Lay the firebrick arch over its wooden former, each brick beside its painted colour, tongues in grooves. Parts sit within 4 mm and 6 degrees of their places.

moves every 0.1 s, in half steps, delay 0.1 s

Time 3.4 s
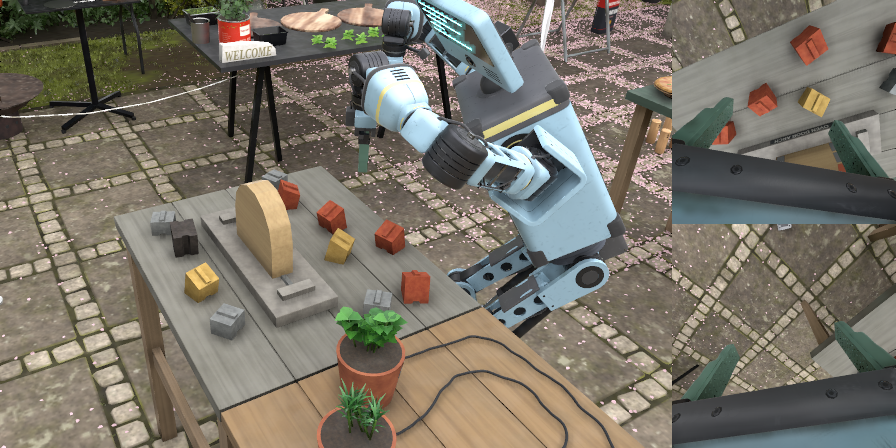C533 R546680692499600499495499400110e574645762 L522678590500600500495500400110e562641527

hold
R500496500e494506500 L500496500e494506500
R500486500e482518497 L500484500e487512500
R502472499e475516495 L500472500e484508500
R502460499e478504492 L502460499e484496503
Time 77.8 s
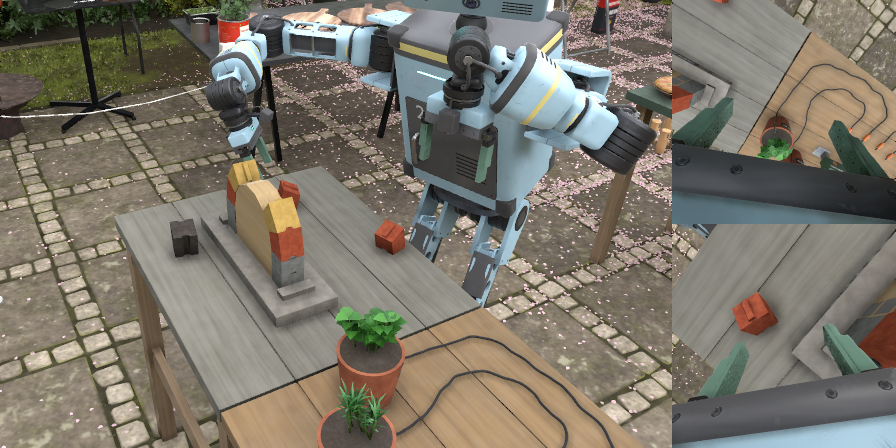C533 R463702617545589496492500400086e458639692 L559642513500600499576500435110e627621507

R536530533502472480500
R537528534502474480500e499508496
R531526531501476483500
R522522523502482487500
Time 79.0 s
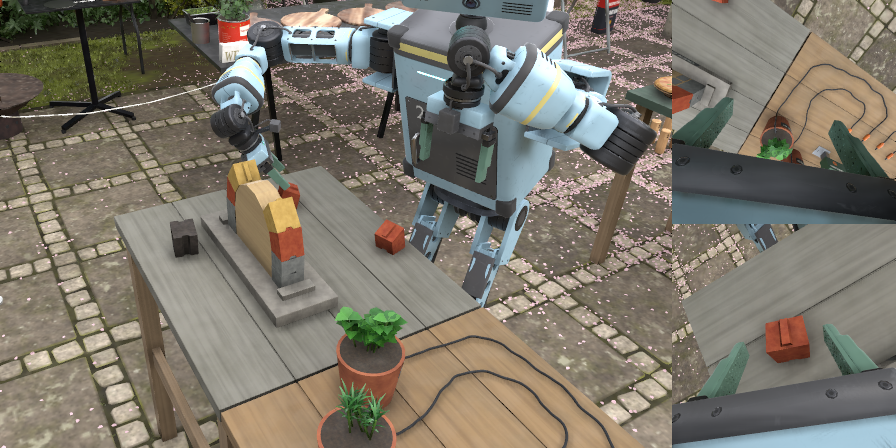C533 R474714627560579513521500402086e458644689 L559642513500600499576500435110e627621507

R518572503
R515560503499500498460
R508534501499500498460
R503512500500500500460
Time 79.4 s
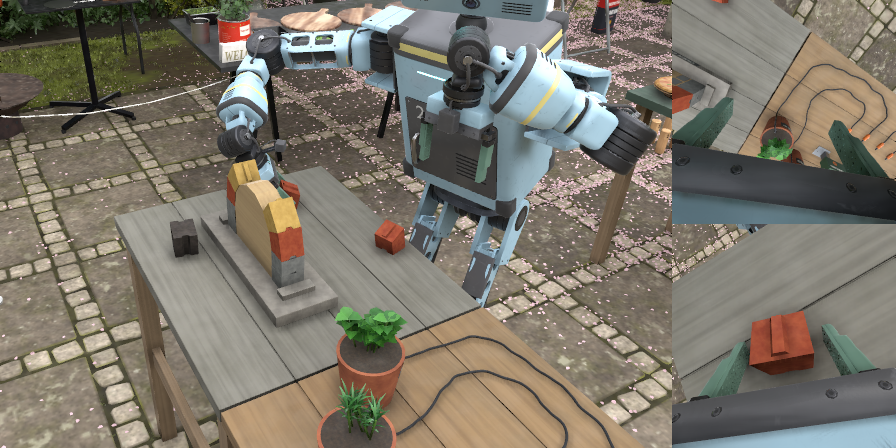C533 R478728627561578513521500402069e458649687 L559642513500600499576500435110e627621507

R500502500500500503460
R500500500500500500490
R500500500500500500490
R500500500500500500490
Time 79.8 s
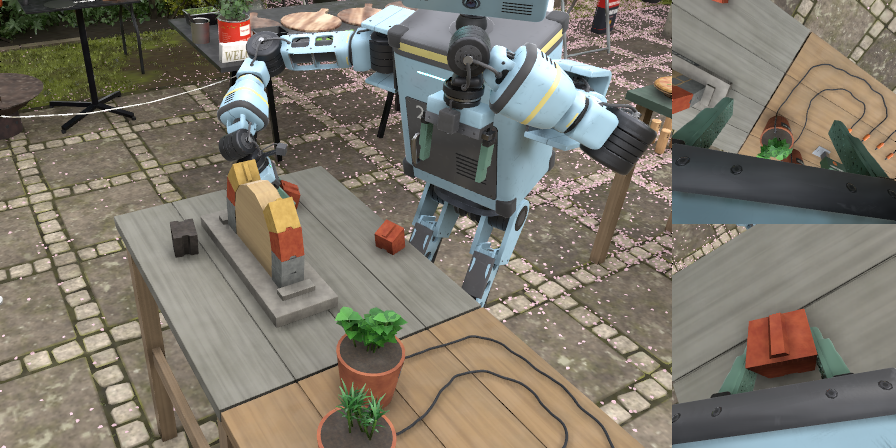C533 R478728627561578513521499402055e458650687 L559642513500600499576500435110e627621507

hold
hold
R505480496
R508458491501502502500e498478504
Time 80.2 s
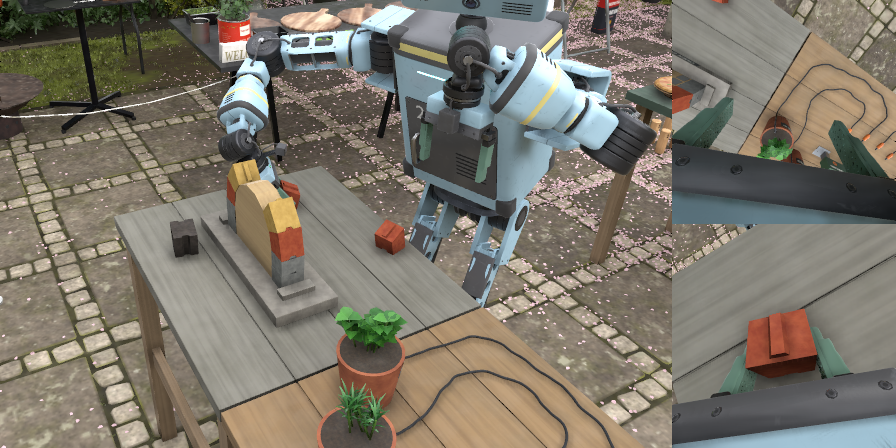C533 R478727627561579513521499402055e458649687 L559642513500600499576500435110e627621507

R512438480499510508500
R515428469499518514500
R512428461497524518500
R508436459498528520500
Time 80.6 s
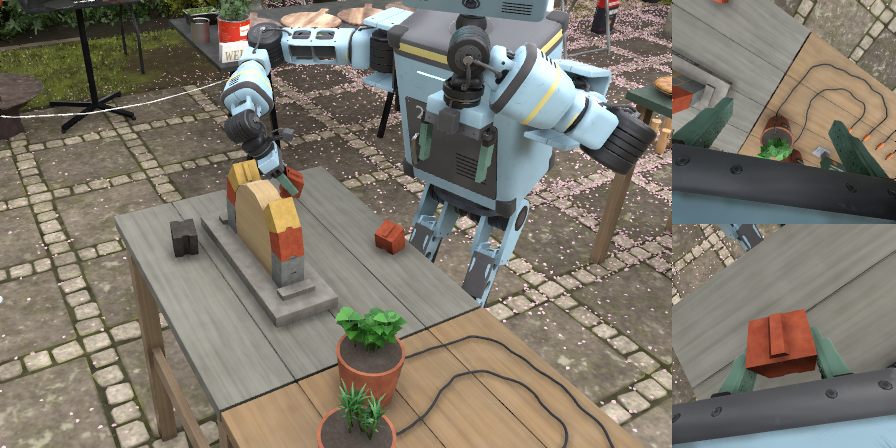C533 R481712621553584505509500400055e458643691 L559642513500600499576500435110e627621507

R505440456498530520500
R502444456500530518500
R499448459501530520500
R498450457502530521500e496470480
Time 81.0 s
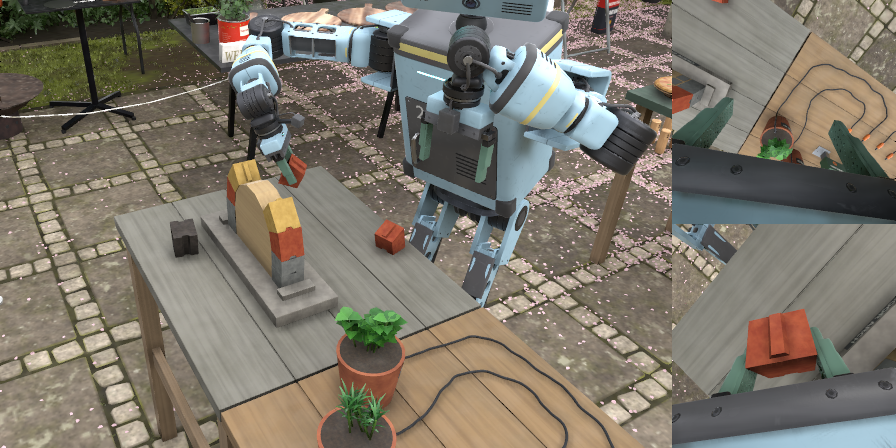C533 R481700612540592494486500401055e458638691 L559642513500600499576500435110e627621507

R495452457504528520500e495466470
R494452458506528519500
R492454457507530520500
R491456458508530519500
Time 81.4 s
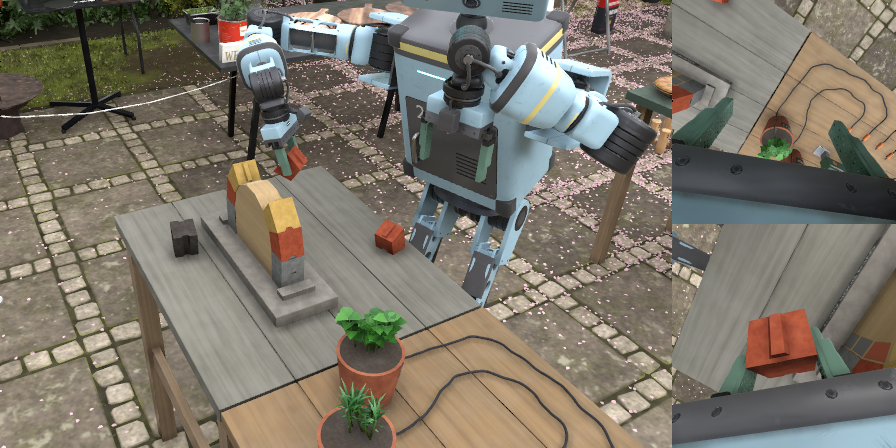C533 R480690602523597491464500407055e457631683 L559642513500600499576499435110e627620507

R489456457508530519500
R488458455508528519500
R488458455510528518500
R485458455513530518500
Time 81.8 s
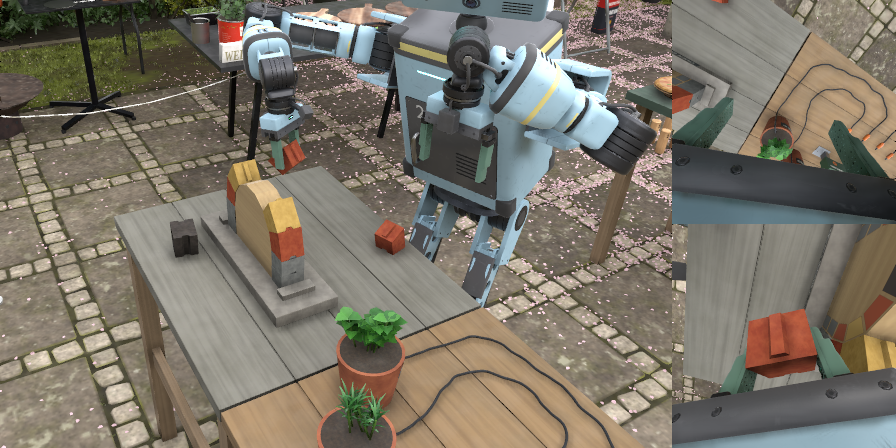C533 R478681592508600495445500417055e457623670 L559642513500600499576499435110e627620507

R482460455513530518500
R480462452514528517500e517462428
R474466448514528514500e522464427
R467474449514528514500e525474424
